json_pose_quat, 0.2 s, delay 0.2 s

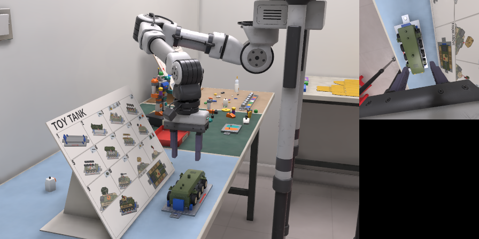R 348 380 114, 0 0 -100, 100 4 0, 54. Base. Camera 5 1373 520, 33 -90 -28, -94 -34 1
{"arm": {"position": [0.348, 0.380, 0.114], "rotation": [0.000, 0.694, 0.720, -0.001], "gripper": 0.054}, "base": [0.000, 0.000, 0.000]}

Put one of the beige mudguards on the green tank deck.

{"arm": {"position": [0.415, 0.278, 0.112], "rotation": [0.000, 0.691, 0.723, -0.001], "gripper": 0.033}}
